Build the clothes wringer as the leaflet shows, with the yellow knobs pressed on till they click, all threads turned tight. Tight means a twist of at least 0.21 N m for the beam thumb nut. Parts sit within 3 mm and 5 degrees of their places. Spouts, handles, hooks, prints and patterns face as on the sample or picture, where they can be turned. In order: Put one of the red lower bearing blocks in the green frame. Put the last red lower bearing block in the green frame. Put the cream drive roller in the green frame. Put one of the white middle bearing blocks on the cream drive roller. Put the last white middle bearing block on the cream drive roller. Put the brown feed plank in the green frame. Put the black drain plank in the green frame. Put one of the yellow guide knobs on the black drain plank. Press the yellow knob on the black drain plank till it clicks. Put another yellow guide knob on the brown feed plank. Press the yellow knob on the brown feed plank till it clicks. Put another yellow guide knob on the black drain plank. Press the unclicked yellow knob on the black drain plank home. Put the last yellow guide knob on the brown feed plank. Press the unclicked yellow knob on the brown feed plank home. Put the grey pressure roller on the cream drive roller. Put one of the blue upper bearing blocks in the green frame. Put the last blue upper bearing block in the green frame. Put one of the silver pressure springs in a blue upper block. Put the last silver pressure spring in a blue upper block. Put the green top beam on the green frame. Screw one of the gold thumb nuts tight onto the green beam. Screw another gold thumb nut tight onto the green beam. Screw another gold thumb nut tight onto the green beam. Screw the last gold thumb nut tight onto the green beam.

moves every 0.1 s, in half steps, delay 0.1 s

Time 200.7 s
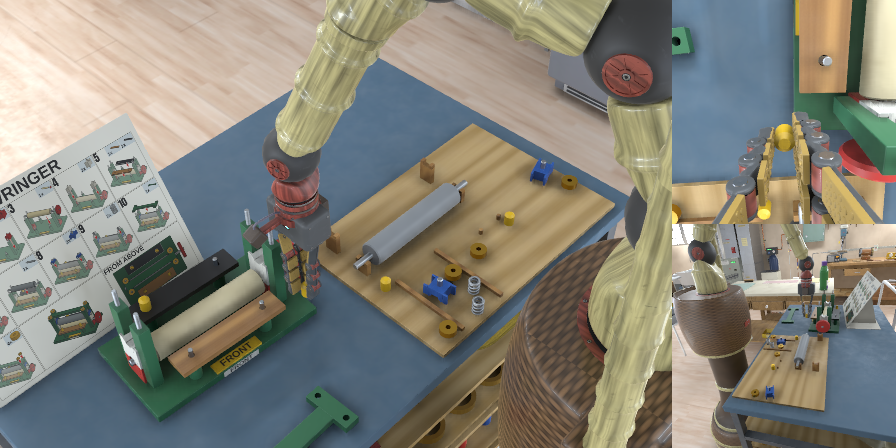C547 R471788493501600500433500574016e519629467

R412488448
R412488448500502503500
R415488448
R415486448498502501500
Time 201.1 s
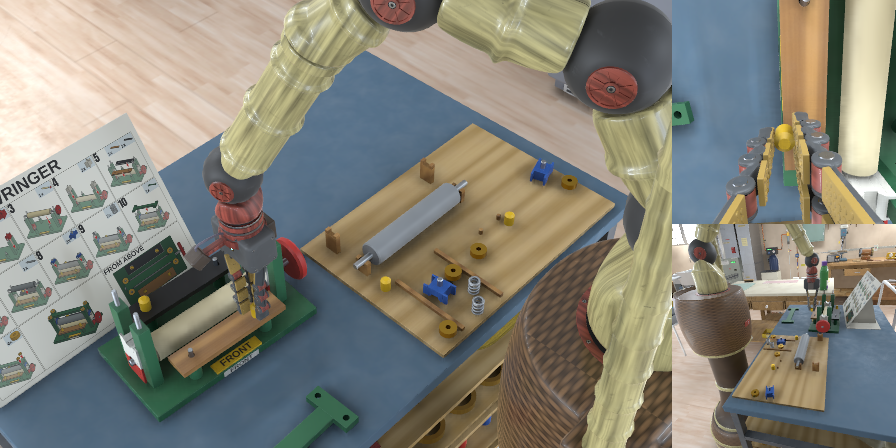C547 R452786481500600501434500575016e511632460

R418490453
R429494457
R447500466
R467506478
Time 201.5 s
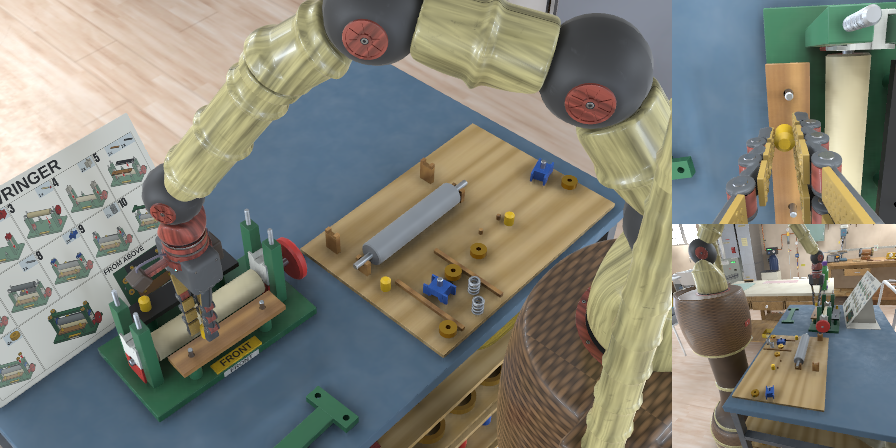C547 R432785470501600500435500576016e501639452

R486508488
hold
hold
hold
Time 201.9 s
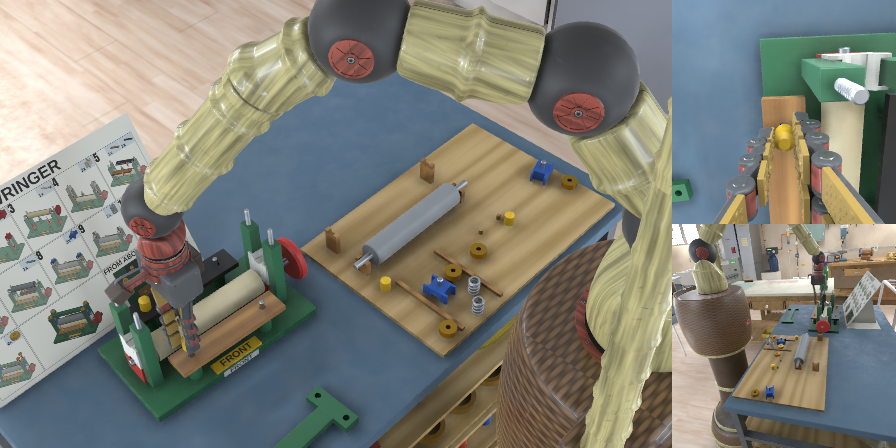C547 R428786467500600500435500576015e500641452

hold
hold
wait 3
R506500501
R504504502
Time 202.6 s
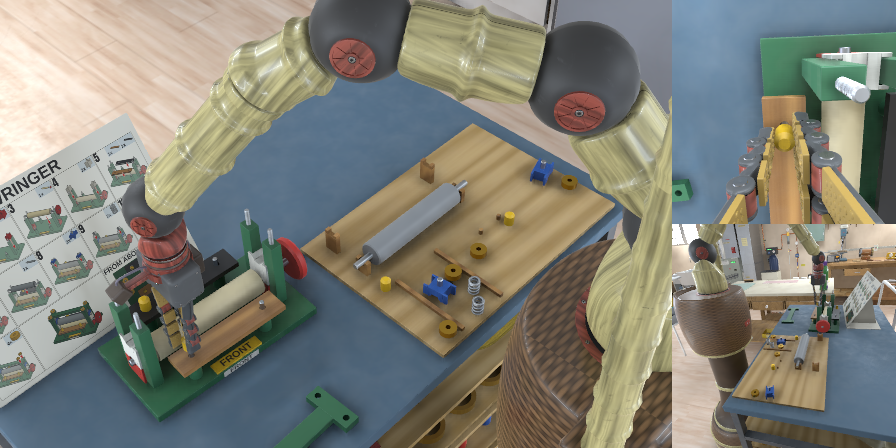C547 R429786468500600500435500576015e500641452

R504506502
R503506500
R503506500
R503506500
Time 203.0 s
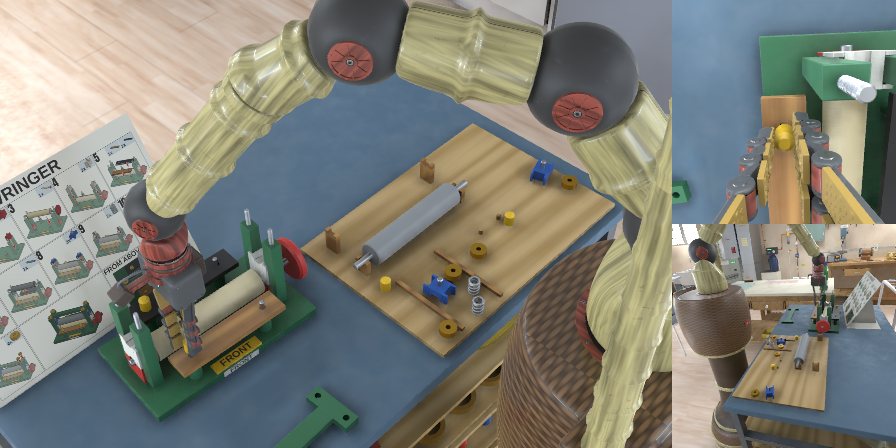C547 R429788468500600500435500576015e499642452

hold
hold
hold
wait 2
R504504499500500500510
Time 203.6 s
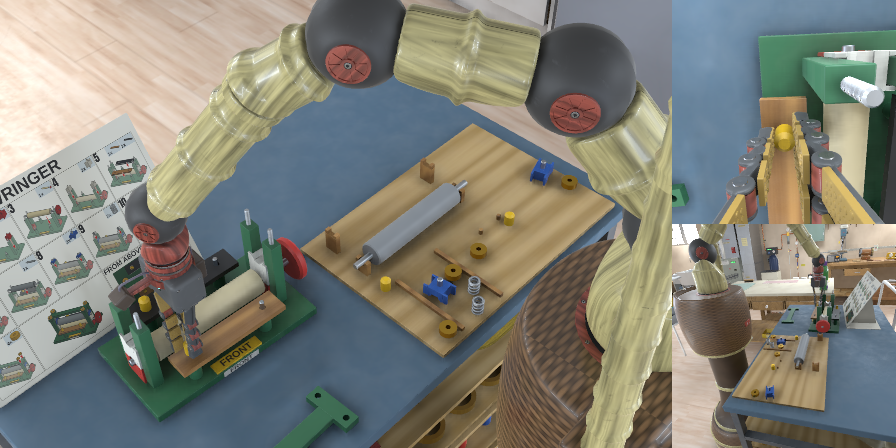C547 R429790468500600500435500576016e499643452

R504510499500500500509
R503508500
R503500500
R504488499
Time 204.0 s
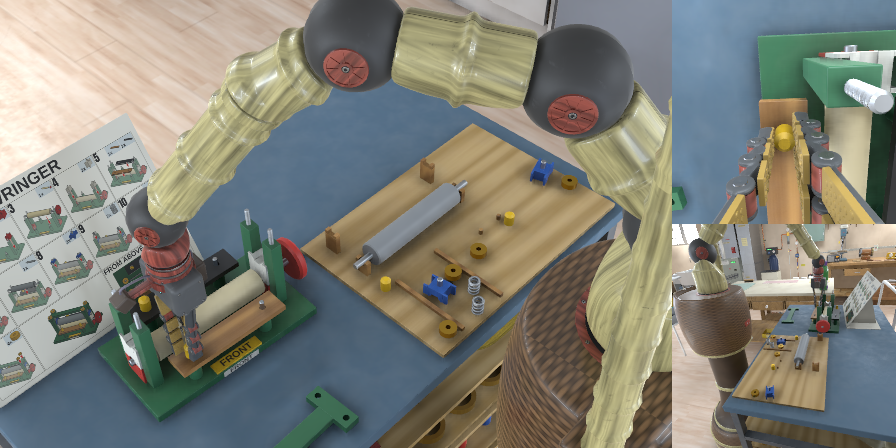C547 R429791468500600500435500576018e498644452

R504478499
R503472500
R503474500
R498480504
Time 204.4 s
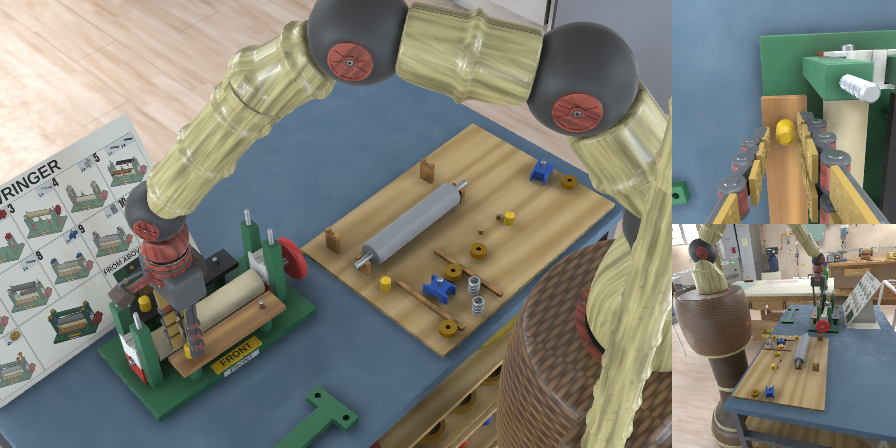C547 R429787468500600500435500576025e500641452

R497488505
hold
R501496502
hold
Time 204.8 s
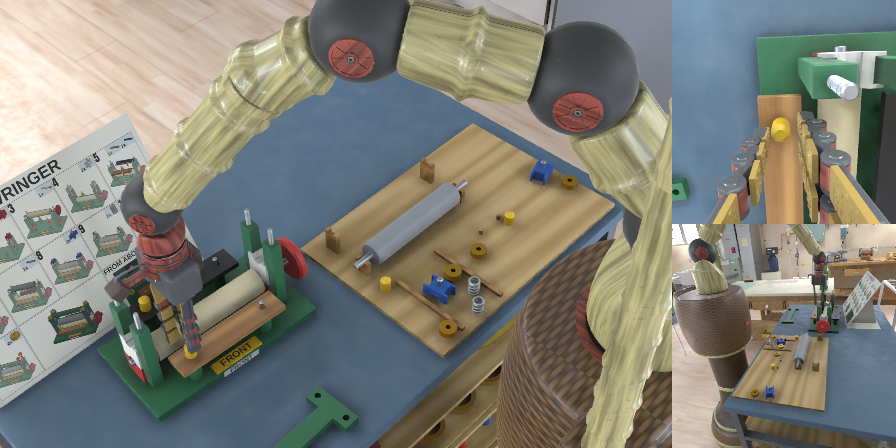C547 R428786469500600500435500576025e500641452

hold
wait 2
R503496500501500502475
hold
R504496499
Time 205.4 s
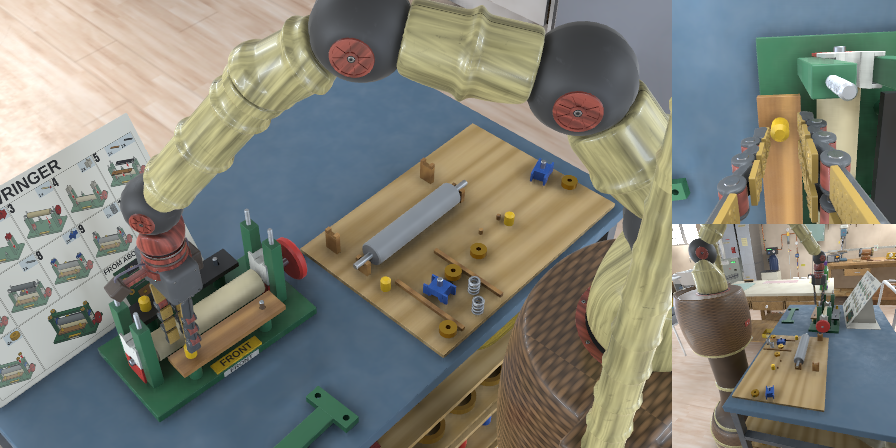C547 R428786469500600500435500576025e500641452

hold
hold
hold
hold
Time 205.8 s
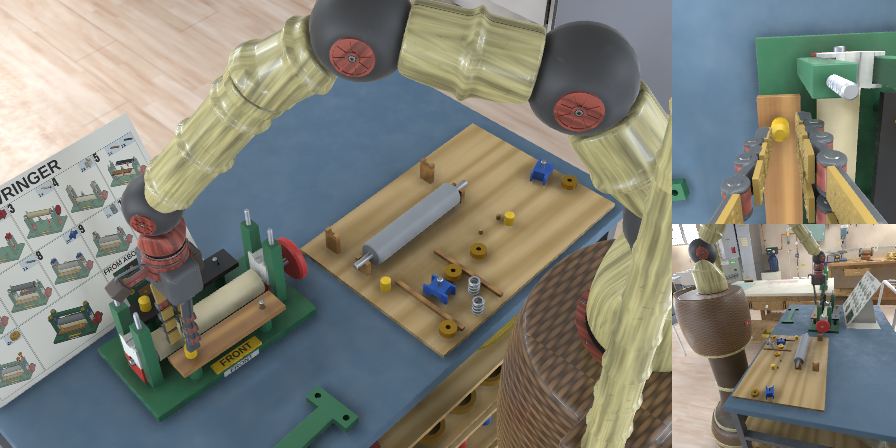C547 R428786469500600500435499576014e500641452

hold
hold
hold
R503498500
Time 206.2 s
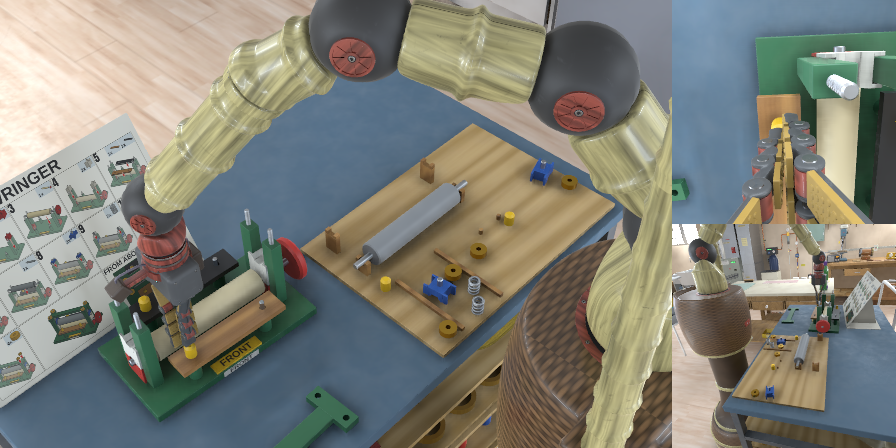C547 R428786469500600500435499576000e500641452

R503504500
R503508500
R503510500
R503508500
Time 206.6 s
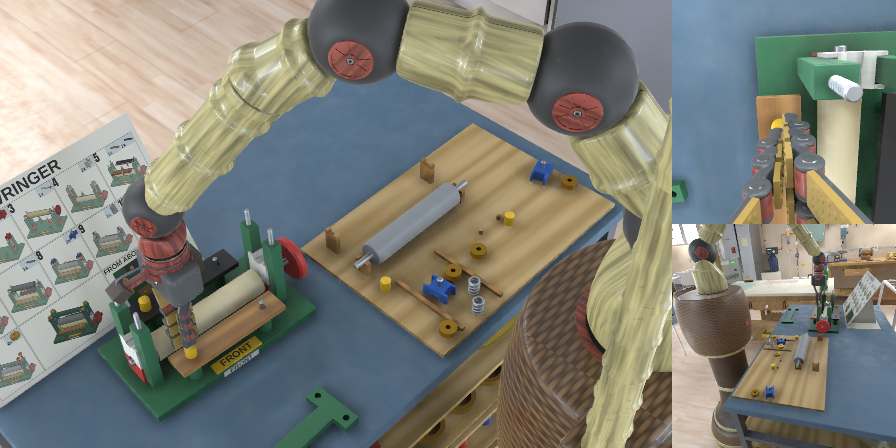C547 R428788469500600500435500576000e499642452

R504514499
R504520499
R504526499
R506530501
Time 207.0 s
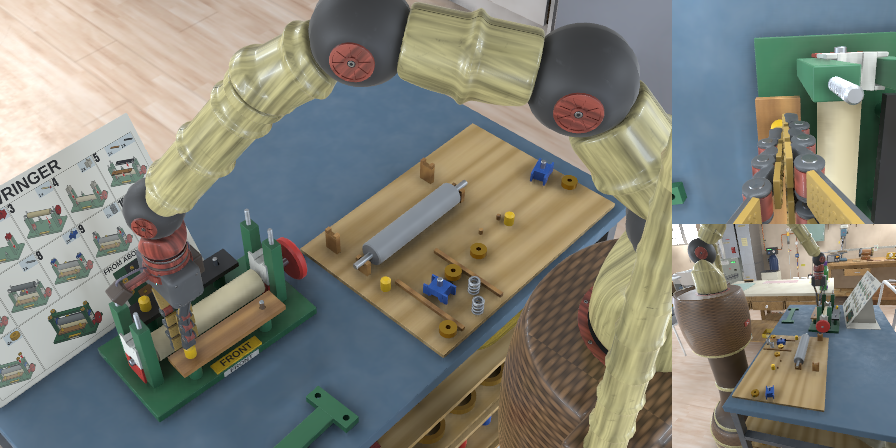C547 R428788469499600500435499576000e499643453

R506532501
R506534501
hold
hold
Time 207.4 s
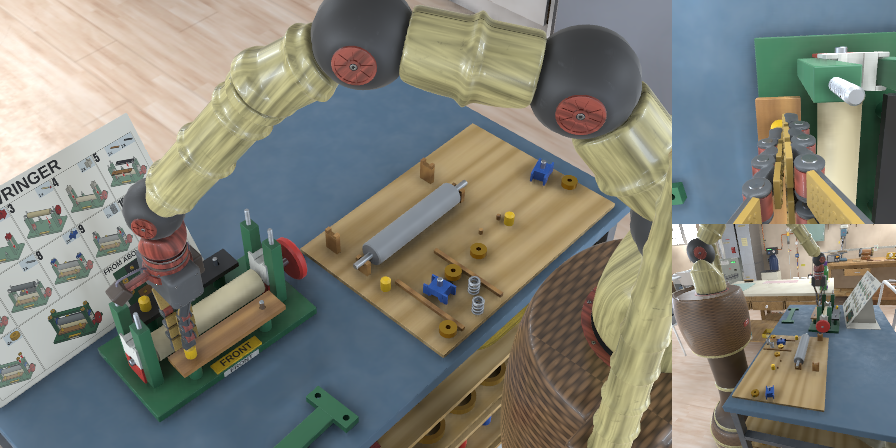C547 R428788469500600500435500576000e498644453

R506514501500502500532
R506494501
R504474499
R507452499
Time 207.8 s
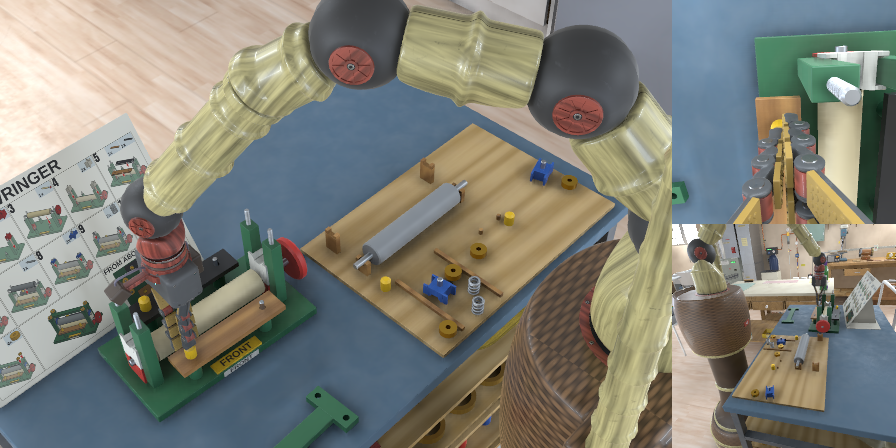C547 R428788469501600499435501576000e498643453

R509420498
R514400502501498502500
R537406517500492500500
R563428537500484500500
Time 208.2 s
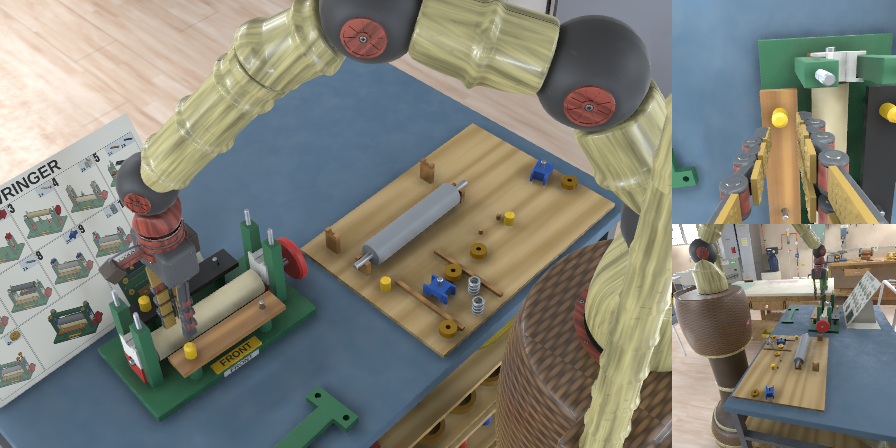C547 R429774469499600500435499576027e505633451

R588468552499474498500
R603504561499464498500
R611526562500458497500
R610524563502454499500
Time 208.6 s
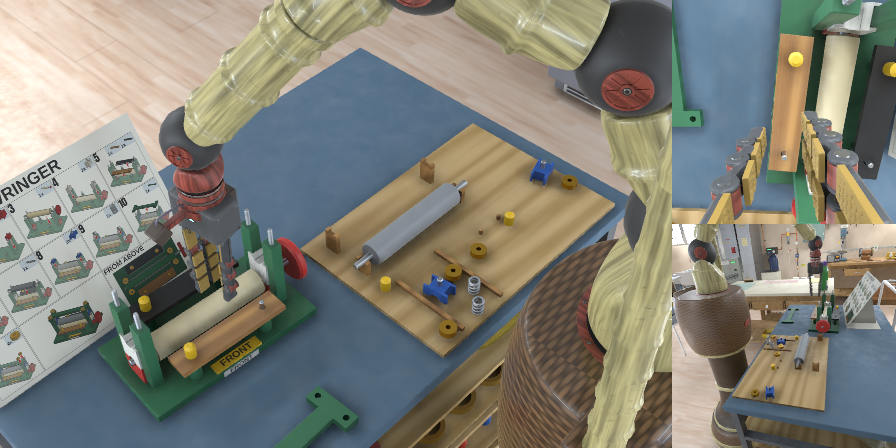C547 R445767479499600500422500563032e516623456

R610522560500452500500
R610522560500448500500
R610522563502444499500
R610524563502442499500
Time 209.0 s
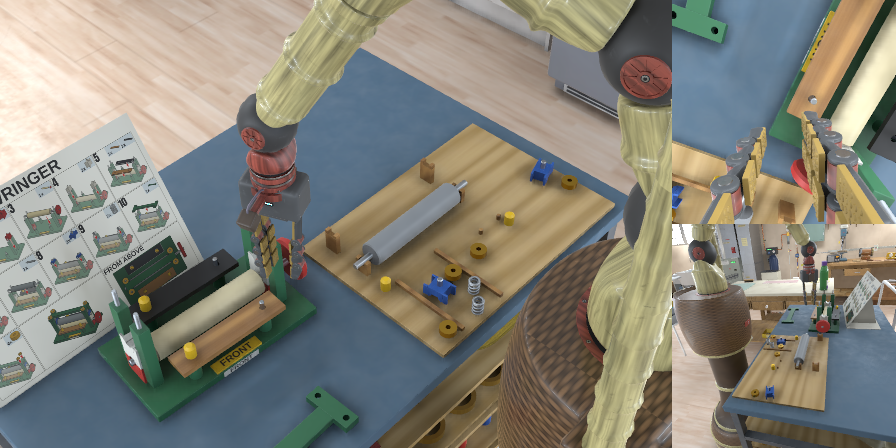C547 R471773494499600499404499527032e528619466

R610524563502442499500
R609524561502440499500
R610524560502438499500
R611524562502438499500
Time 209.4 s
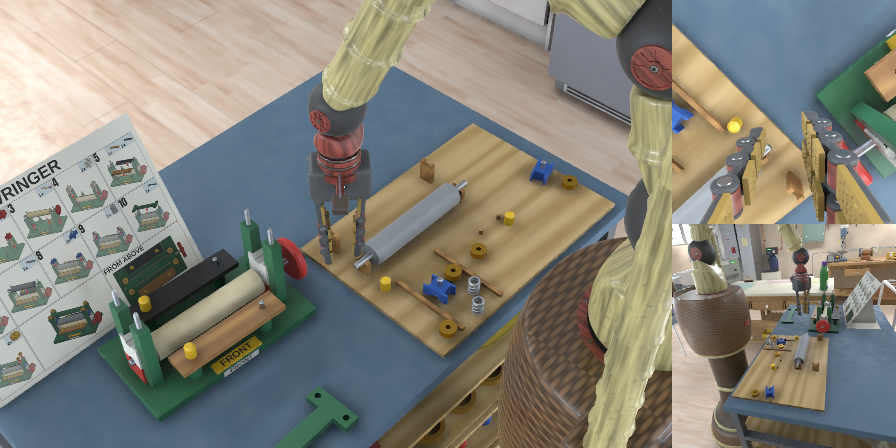C547 R491778506499600499401499489032e535619473

R610522563502440499500
R610524563502440499500
R608524564502442499500
R610524563502444499500
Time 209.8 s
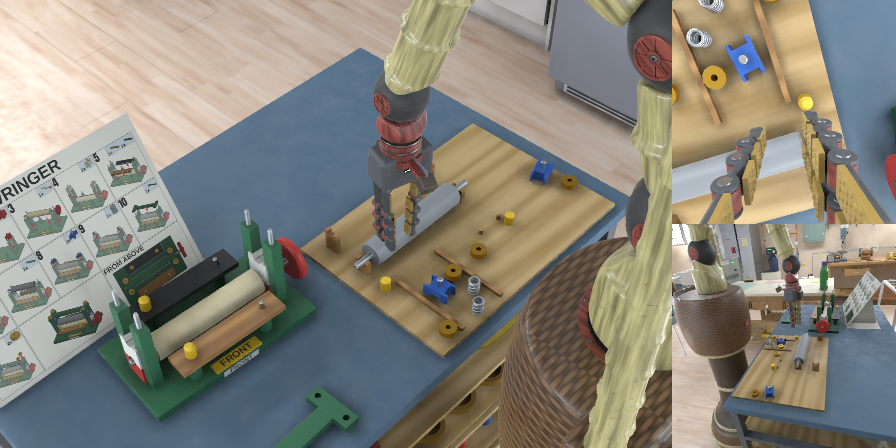C547 R517784521499600499418498443032e548622486

R610524563503446497500
R610524563503448497500
R607524563502452499500
R606524561502458499500
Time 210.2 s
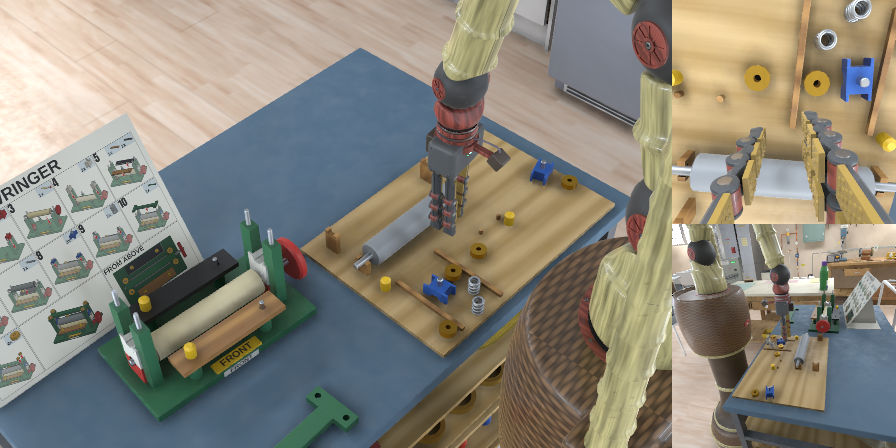C547 R537789532499600499442499418032e557625495

R600522558502464499500
R590520551503472497500
R567514538503480497500
R543508525500488497500
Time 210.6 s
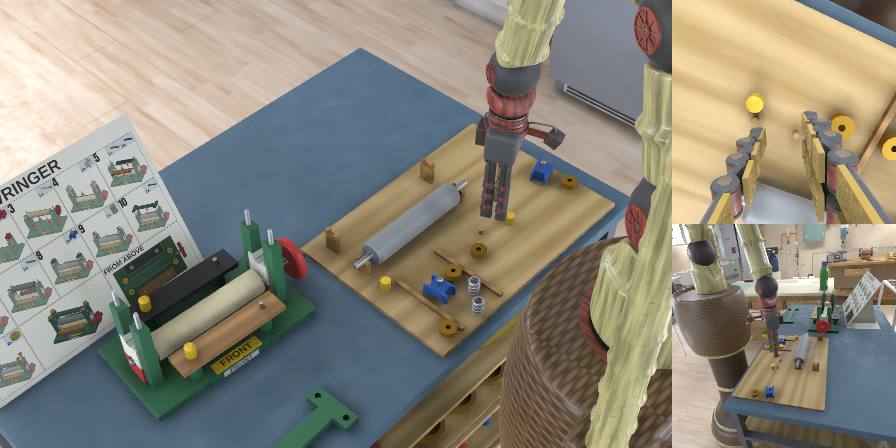C547 R558795545499600499466499406032e570630504

R520500512500494497500
hold
R499496498
hold
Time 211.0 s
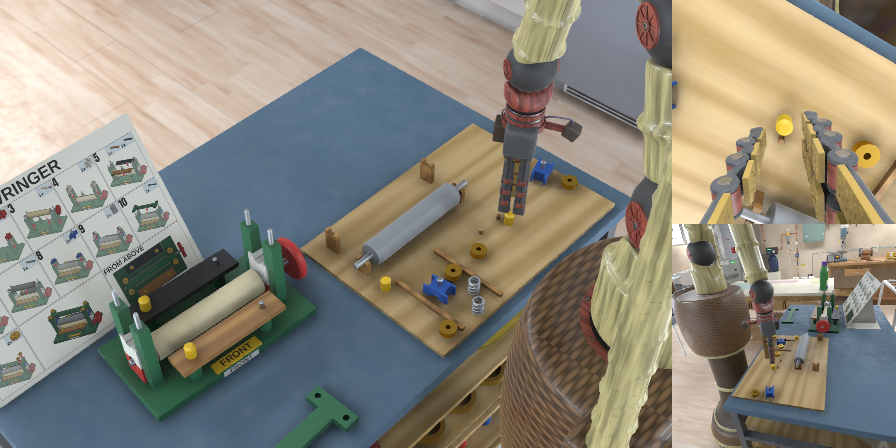C547 R564796548500600499472499404032e573631507

hold
hold
hold
R497496497
